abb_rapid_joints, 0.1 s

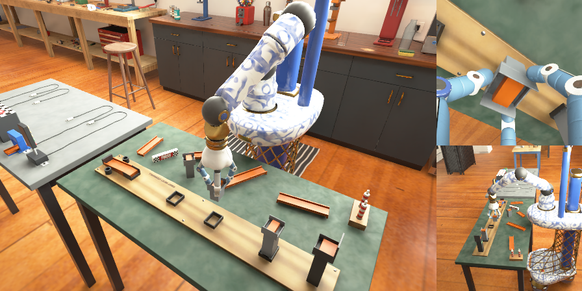R joints -50 48 -50 103 47 52 -119, 515 114 921, 1 1 -100, -12 99 1, 46, tips 0 -29 145, 28 14 146, -29 15 146. Torso joints 583. Base. Camera 1011 475 1495, -67 -48 -57, -58 81 0
MoveAbsJ [-50.1,48.0,-50.2,103.0,47.3,52.1,-119.2], vmax, fine, tool0;
g_MoveTo 45.9;
Set_thumb [0.0,-29.0,144.9];
Set_index [28.4,14.2,145.7];
Set_middle [-28.6,14.6,145.5];
Set_torso [583.1];
Set_base [0.0,0.0,0.0];

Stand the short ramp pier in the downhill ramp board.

MoveAbsJ [-43.1,49.6,-50.2,101.3,47.7,52.5,-122.9], vmax, fine, tool0;
g_MoveTo 31.0;
Set_thumb [0.0,-23.5,143.1];
Set_index [14.4,10.2,141.7];
Set_middle [-15.6,10.3,141.5];
